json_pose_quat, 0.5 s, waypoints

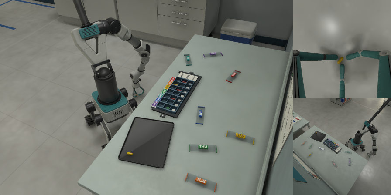R 291 -388 -17, 0 0 -100, -100 1 0, 27, tips 0 -20 168, 17 10 167, -17 10 167. Base. Camera -1479 432 1744, 65 -34 -68, -52 -85 -7
{"arm": {"position": [0.291, -0.388, -0.017], "rotation": [0.001, 0.704, -0.710, -0.002], "gripper": 0.027, "thumb": [0.000, -0.020, 0.168], "index": [0.017, 0.010, 0.167], "middle": [-0.017, 0.010, 0.167]}, "base": [0.000, 0.000, 0.000]}

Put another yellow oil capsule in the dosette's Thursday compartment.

{"arm": {"position": [0.291, -0.384, -0.020], "rotation": [-0.002, 0.644, -0.765, 0.000], "thumb": [0.000, -0.020, 0.167]}, "base": [0.000, 0.000, 0.001]}
